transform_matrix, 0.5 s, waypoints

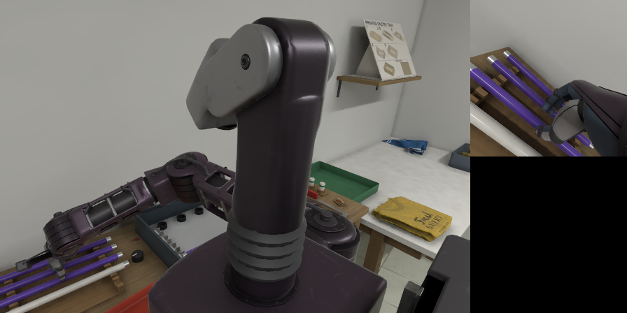R 600 44 50, 8 -1 -100, 99 -9 8, 24, tips 12 21 104, 20 58 105, 6 58 105, -9 34 55, -18 33 50. Base. Camera -77 179 591, 63 -68 -38, -72 -69 4
matrix: 0.093 0.992 0.082 0.600 0.996 -0.093 -0.006 0.044 0.002 0.082 -0.997 0.050; gripper: 0.024; thumb: 0.012 0.021 0.104; index: 0.020 0.058 0.105; middle: 0.006 0.058 0.105; ring: -0.009 0.034 0.055; little: -0.018 0.033 0.050
base: 0.000 0.000 0.000

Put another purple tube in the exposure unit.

matrix: 0.093 0.992 0.082 0.599 0.996 -0.093 -0.006 0.042 0.001 0.083 -0.997 0.030; gripper: 0.025; little: -0.017 0.033 0.050
